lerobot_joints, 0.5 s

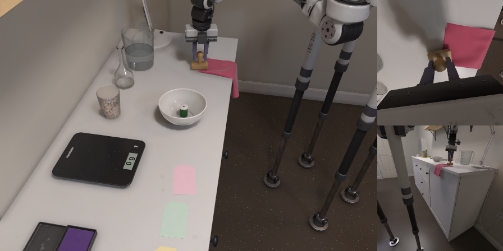R joints 100 100 -87 111 -81 89 -49, 571 -321 905, 0 -1 -100, -86 50 0, 28. Torso joints 586. Camera 1266 575 1575, -44 -60 -67, -82 57 2
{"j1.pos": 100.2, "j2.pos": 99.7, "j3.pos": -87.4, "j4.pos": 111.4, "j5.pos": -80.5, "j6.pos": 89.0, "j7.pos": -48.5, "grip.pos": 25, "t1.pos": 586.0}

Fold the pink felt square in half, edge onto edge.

{"j1.pos": 100.1, "j2.pos": 99.6, "j3.pos": -87.6, "j4.pos": 111.4, "j5.pos": -80.7, "j6.pos": 88.9, "j7.pos": -48.7, "grip.pos": 0, "t1.pos": 585.9}
